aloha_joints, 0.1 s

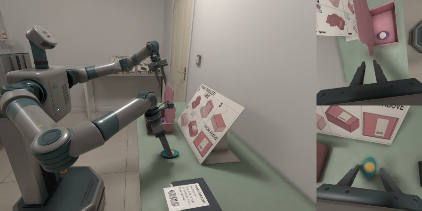R joints 78 48 -68 95 -111 86 38, 733 -317 856, 38 4 -93, 10 -99 0, 78. L joints 100 27 -71 78 -98 102 -36, 746 168 1049, 30 -6 -95, -95 -9 -29, 30. Torso joints 557. Base. Camera 638 -937 1303, 7 93 -35, 100 -6 3
[1.748, 0.477, -1.231, 1.366, -1.706, 1.775, -0.627, 0.23, 1.366, 0.834, -1.183, 1.663, -1.934, 1.507, 0.664, 0.61, 0.557, 0.000, 0.000, 0.000]

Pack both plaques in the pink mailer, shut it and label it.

[1.748, 0.478, -1.230, 1.370, -1.706, 1.774, -0.626, 0.23, 1.340, 0.825, -1.191, 1.643, -1.959, 1.474, 0.655, 0.61, 0.557, 0.000, 0.000, 0.000]
